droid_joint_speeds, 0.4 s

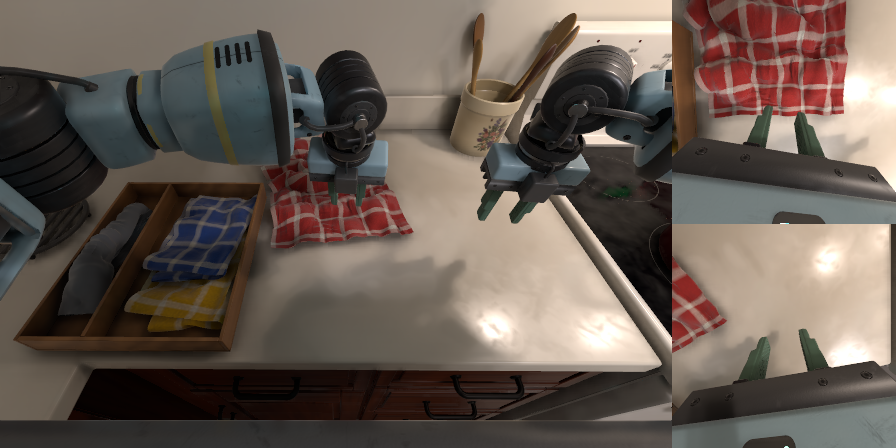R joints 120 53 -96 108 -88 88 -118, 487 -269 1027, 8 -1 -100, -13 -99 0, 41. L joints 116 9 -93 85 -97 84 -109, 532 -19 1020, 23 -2 -97, -9 -100 0, 32. Torso joints 459. Base. Head 0 49. Camera 159 0 1373, 66 0 -75, 0 -100 0

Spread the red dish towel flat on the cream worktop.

[-0.08, -0.26, 0.01, -0.07, -0.04, -0.04, 0.15, 0.62, 0.01, 0.49, 0.02, 0.29, 0.06, 0.04, -0.21, 0.66, 0.000, 0.000, 0.000, 0.000, 0.00, 0.00]
